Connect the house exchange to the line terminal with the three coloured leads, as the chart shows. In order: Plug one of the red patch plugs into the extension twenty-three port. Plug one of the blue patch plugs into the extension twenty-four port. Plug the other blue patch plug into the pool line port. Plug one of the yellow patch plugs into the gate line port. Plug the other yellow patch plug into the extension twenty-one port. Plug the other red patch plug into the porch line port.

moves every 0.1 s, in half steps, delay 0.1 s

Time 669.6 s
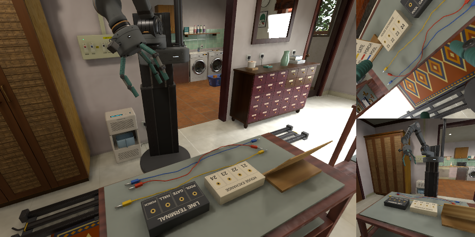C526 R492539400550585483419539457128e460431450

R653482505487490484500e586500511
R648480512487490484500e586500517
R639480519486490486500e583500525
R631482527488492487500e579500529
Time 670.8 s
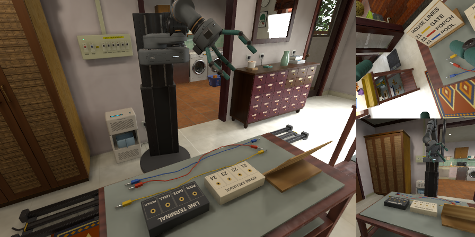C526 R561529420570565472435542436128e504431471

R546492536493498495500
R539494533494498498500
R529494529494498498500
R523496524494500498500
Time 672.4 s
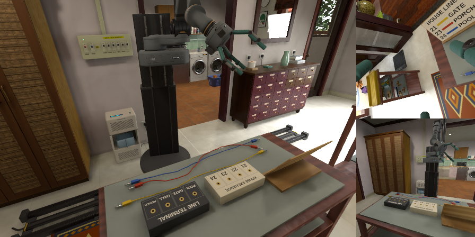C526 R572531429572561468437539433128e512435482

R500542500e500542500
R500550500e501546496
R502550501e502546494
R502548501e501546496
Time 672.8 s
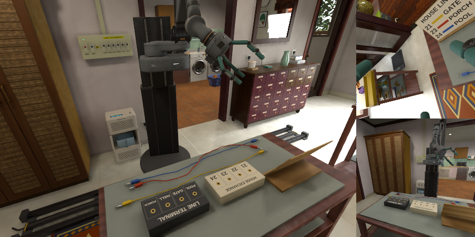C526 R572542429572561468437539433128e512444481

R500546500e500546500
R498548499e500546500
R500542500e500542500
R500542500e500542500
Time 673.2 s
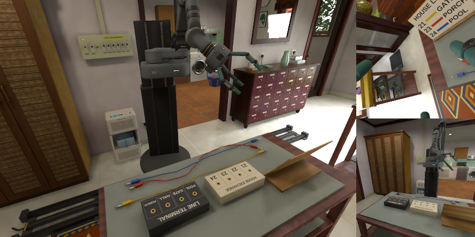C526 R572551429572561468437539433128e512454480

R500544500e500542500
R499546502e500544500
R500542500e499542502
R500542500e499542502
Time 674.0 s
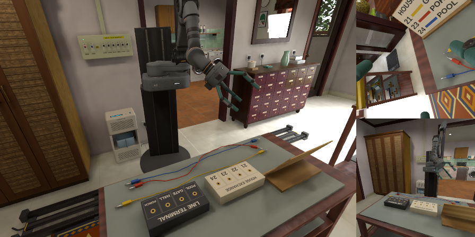C526 R572570429572561468437539433128e512473480

R500546500e499546502
R500546500e500546500
R500546500e500546500
R500546500e500546500
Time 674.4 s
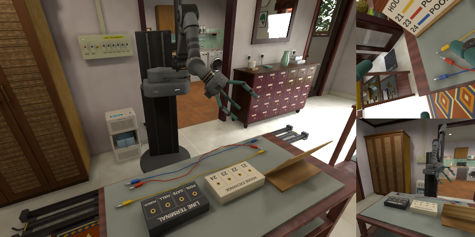C526 R572582429572561468437539433128e512483481

R500546500e499546502
R500544500e499544502
R500538500e498540506
R500530500e499534508
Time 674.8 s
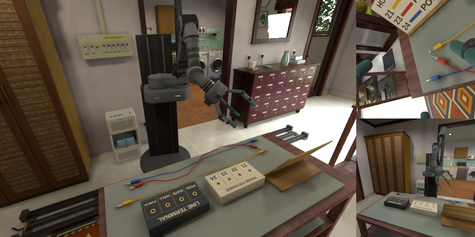C526 R572591429572561468437539433128e512493481

R500520500e498524506
R500512500e499512502
hold
hold
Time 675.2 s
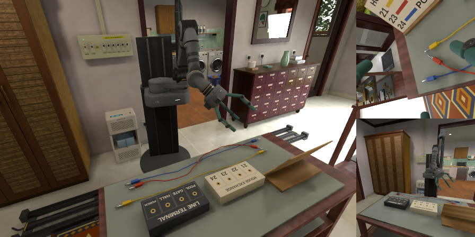C526 R572593429572561468437539433128e512496482

hold
hold
R500506500500500500460
R500512500500500500460
R500522500500500500460
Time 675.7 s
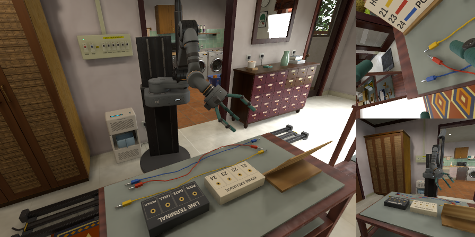C526 R572594429572561468437539433123e512497481

R500530500500500500460
R500536500500500500460
R500538500500500500460
R498538499500500500460
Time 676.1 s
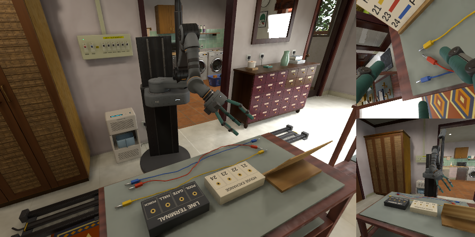C526 R572602429572561468437539433084e513502476

R500536500500500500460
R500536500500500500460
R500536500500500500460
R500534500500500500466
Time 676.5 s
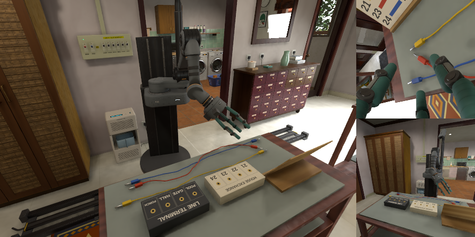C526 R572610429573561469438540433048e514508471

R499530502
R499522502
R500512500
R500506500
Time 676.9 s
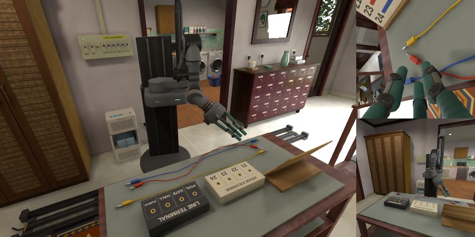C526 R572614429573561469438540433028e515512468

hold
hold
hold
R508504497
R518508492
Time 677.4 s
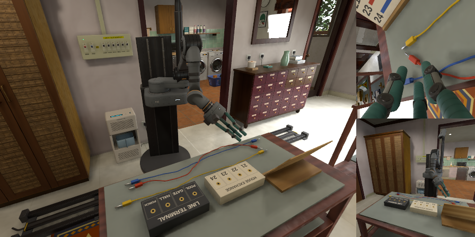C526 R573614429573561469437540433028e515512468

R528512490
R531514487
R533518487
R533518487500502500500
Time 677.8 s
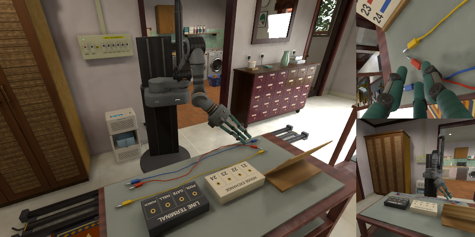C526 R580618426573561469437540433028e520516466

R530520489
R525520491
R518516492
R510512496500500500472
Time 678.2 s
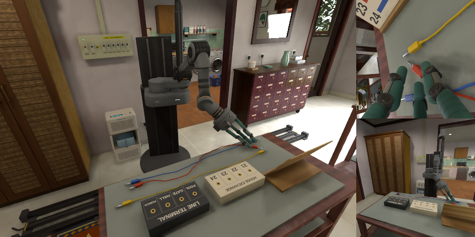C526 R585622424572561468437540433028e524520465

hold
R500504500
hold
hold
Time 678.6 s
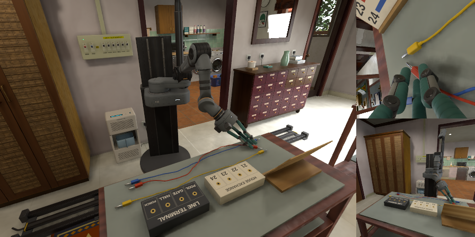C526 R585622424572561468437540433015e525521465

hold
R499494502
R498486499499500502500
R496472499494494504500
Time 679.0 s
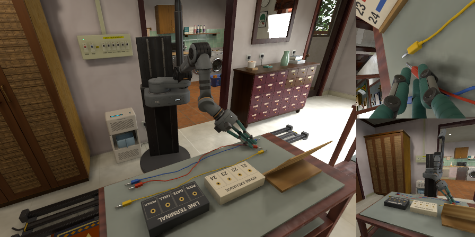C526 R585621424572562468437539433015e524519465

R493460495489488506500
R488454493484480509500
R485456490480476511500
R482460486478474513500
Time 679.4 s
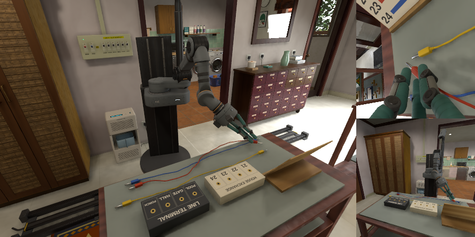C526 R582611422572563471446524420014e521512468

R476462484476472512500
R471466482476472512500
R469470481478472513500
R468474478478474513500
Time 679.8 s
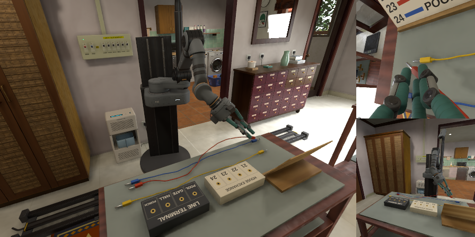C526 R576604418571565474462505407014e515506468

R467478476478474513500
R465480475478474513500
R462484476478472513500
R460484475476472512500
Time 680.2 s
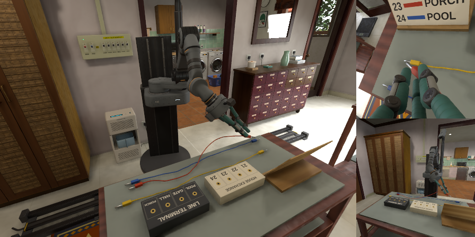C526 R569600414570568477479488403014e510503466

R463486474476474512500
R463490474478474513500
R461490474478474513500
R458492475478474513500
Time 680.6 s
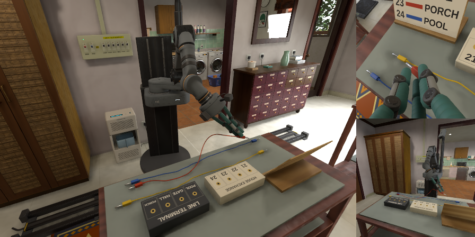C526 R560598409568570479501470405014e505502464

R458492475478474513500
R461494474478474513500
R459496473476474512500
R459498473476472512500
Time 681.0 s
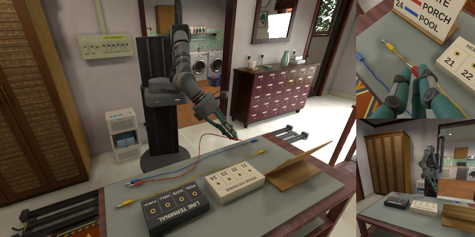C526 R552596403565573479523455413014e501502461

R459496473478474513500
R457498472477474514500
R459498473477474514500e488508493
R459496473478474513500e486508492
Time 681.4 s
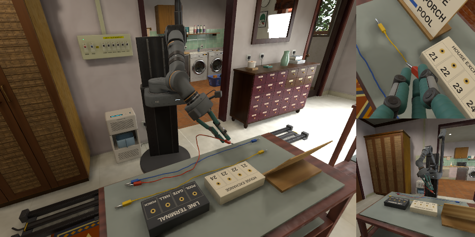C526 R541595397561576479546444431014e497503459

R460496471478474513500
R459498468476474512500
R461498469476474512500
R463496470478474513500
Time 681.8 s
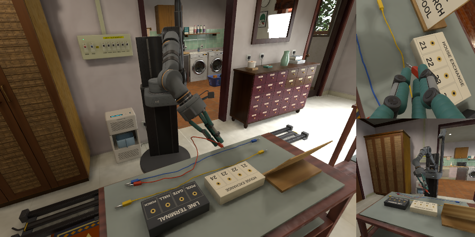C526 R534595391559578478561439450014e493504456

R463496468477474514500
R462498465475474514500
R464498466476474512500
R467498463478474513500
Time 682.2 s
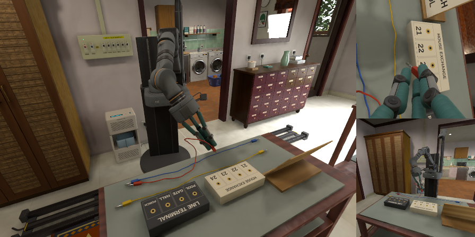C526 R525594383555580475577440478014e489505452

R471496458478474513500
R483496457475474514500
R497498458475474514500
R520500465476474512500
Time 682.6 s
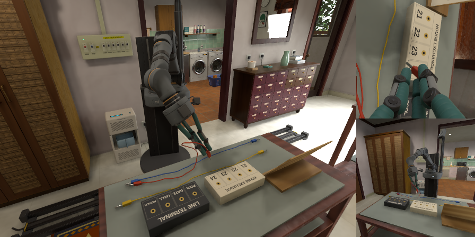C526 R522594375553580473584445501014e487508448

R536502474476474512500
R544506481475474514500
R545508484475474514500
R543514485478474513500
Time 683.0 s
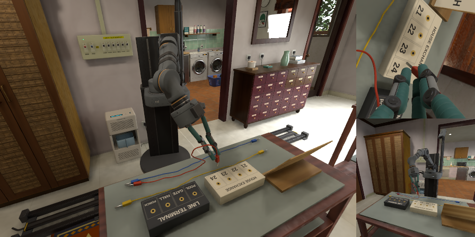C526 R531595370551580469586456527014e493510446

R538520485478476513500
R533526487481480510500
R525528493486486507500
R513522494492492503500
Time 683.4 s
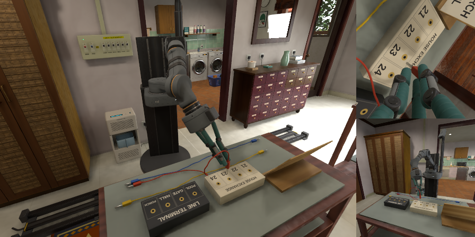C526 R537600368550580466583467545014e498514445

R505514498
hold
R498502499
hold
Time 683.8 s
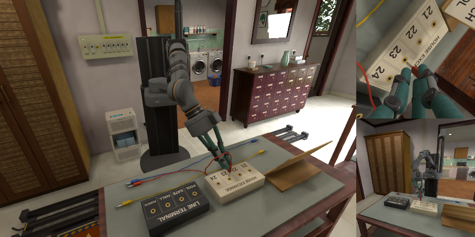C526 R538602367550580466583468546014e498515444

hold
R503506499
R504510500
R504512500
R502514501
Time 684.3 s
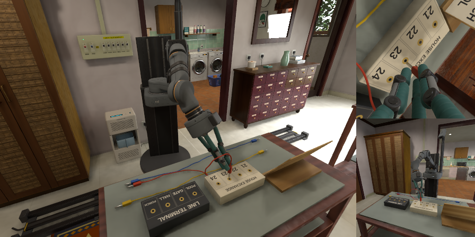C526 R539604367550580466583468546014e498516444

R500516500
R498516499
R498510499
hold
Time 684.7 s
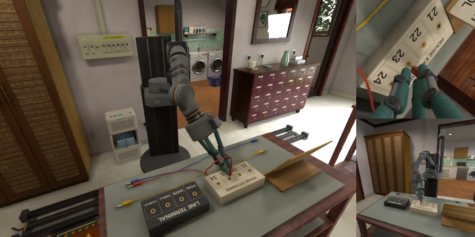C526 R539607367550580466583468546014e498518443

hold
R500510500
R500518500
R500526500
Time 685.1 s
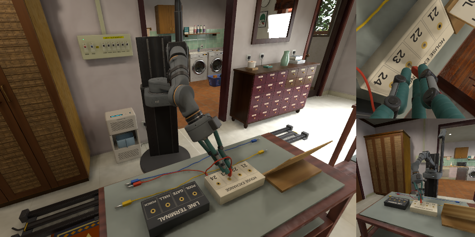C526 R539608367550579465582468547014e498519443

R500530500
R498530499
R498538499
R498542499
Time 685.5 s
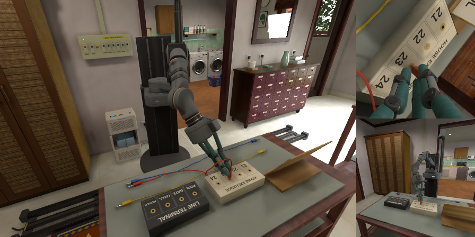C526 R539610367551578464582468547014e498520442

R500544500
hold
R498532499
hold
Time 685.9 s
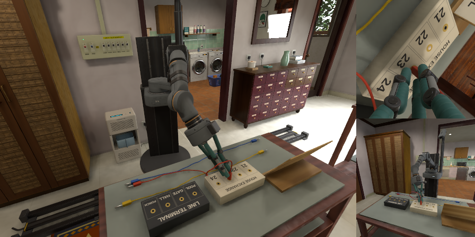C526 R539611367552578464582467547014e499521442

hold
R498524499
R498514499
R497504501
R497496501
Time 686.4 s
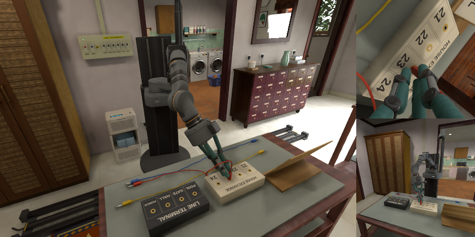C526 R539611367551579465582468547014e499521442

hold
R497496501
hold
hold
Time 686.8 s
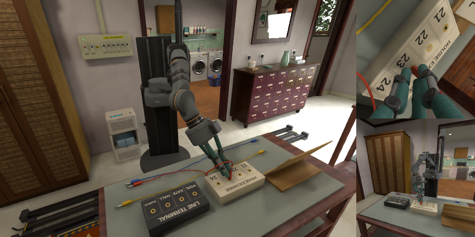C526 R539611367550579465583468546014e499520442

R500498500500500500500
hold
hold
hold
R500500500
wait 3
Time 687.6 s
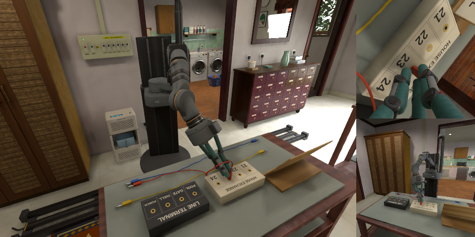C526 R539611367550579465583468547014e499520442

R500500500500500500513
hold
hold
hold
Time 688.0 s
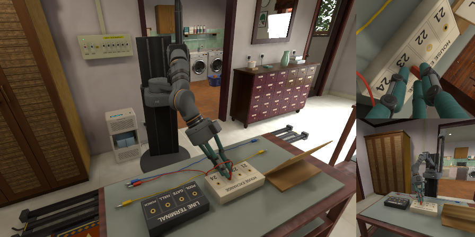C526 R539611367550579465583468547027e499520442

R499500502
R493496506
R487490512
R478482517502500501500
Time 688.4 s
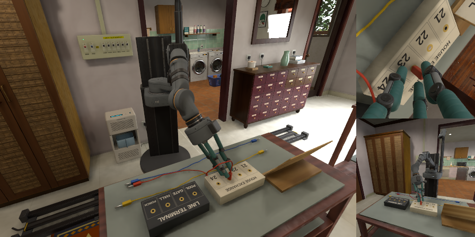C526 R538610368550579465583468546027e498519443

R472478526504502500500
R472478532511508500500
R475478535518514499500
R482478540525520497500
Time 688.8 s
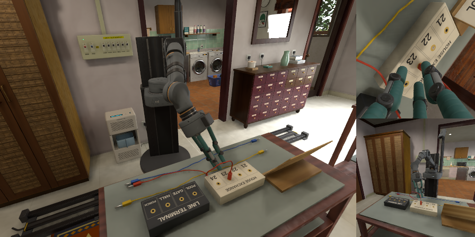C526 R532604375548582469586464537027e496512447

R485478542529524499500
R493480545529526499500
R502484548529526497500
R510488549529524497500
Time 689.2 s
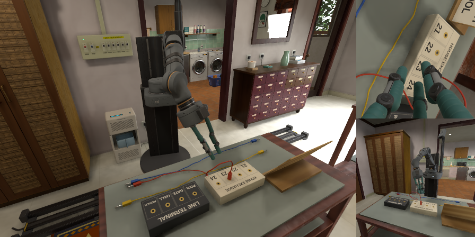C526 R531600385545587478589456511027e496506452

R514490546529524497500
R521494545529524497500
R526496543531524497500
R529498542529524497500
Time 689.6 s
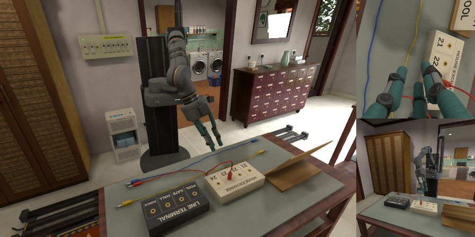C526 R535599395544589489588455485027e498504454

R530498538529524497500
R534500539529524497500
R535502536529526499500
R536502534529526499500
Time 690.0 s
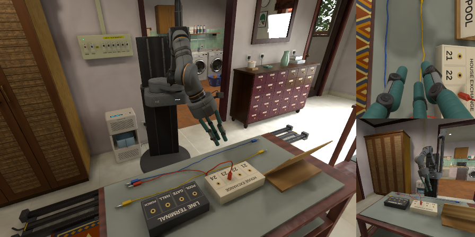C526 R542599403544590500582459460027e502504454

R538502535527524496500
R537506532527524496500
R537506532529524497500
R539506531529524497500
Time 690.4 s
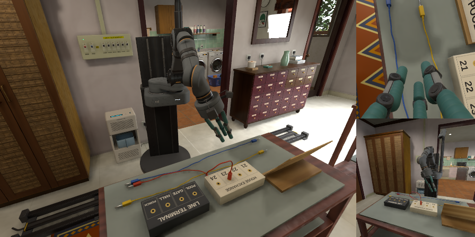C526 R551600410547588510572469438027e505506453

R537508530527526496500
R537508532527526496500
R537508532527524496500
R537510530527524496500
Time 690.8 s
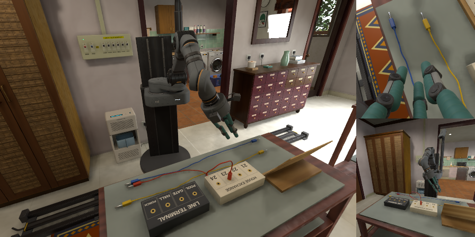C526 R558601416552584518559480422027e508509452

R536512528527524496500
R536514528529526497500
R536516528529526497500
R536518528527524498500
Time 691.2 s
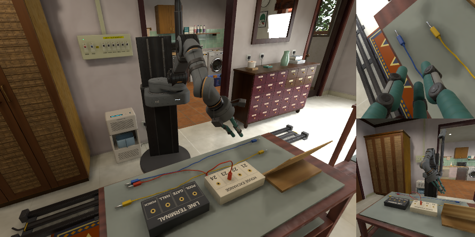C526 R567605423558577526541500409027e511512450

R535518527527524498500
R533522524527526496500
R534524522527526496500
R533528520529524497500
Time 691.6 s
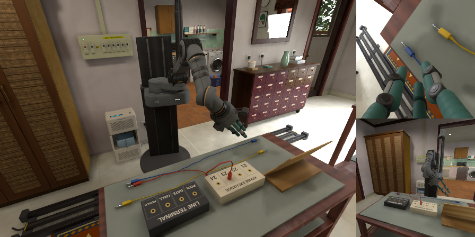C526 R573609427564571529525516405027e513517448

R533530520529524497500
R527530513527524498500
R522528511522522498500
R514520508518518499500
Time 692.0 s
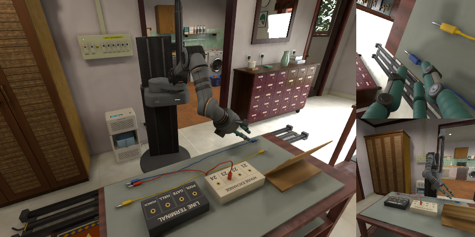C526 R579615430571564531509535407027e516524445

R507514503512512498500
R504506501
hold
hold
